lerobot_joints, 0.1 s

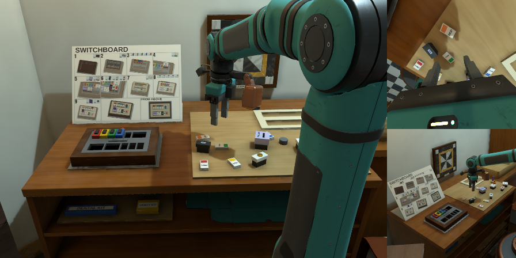R joints -20 -7 114 1 72 135, 544 177 888, 0 1 -100, 90 -43 -1, 57. Camera -379 145 1318, 88 11 -46, 12 -99 -1
{"j1.pos": -19.8, "j2.pos": -6.7, "j3.pos": 114.3, "j4.pos": 0.8, "j5.pos": 72.1, "j6.pos": 134.7, "grip.pos": 52}

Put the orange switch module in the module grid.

{"j1.pos": -12.3, "j2.pos": -8.1, "j3.pos": 115.8, "j4.pos": 0.0, "j5.pos": 72.0, "j6.pos": 138.3, "grip.pos": 52}
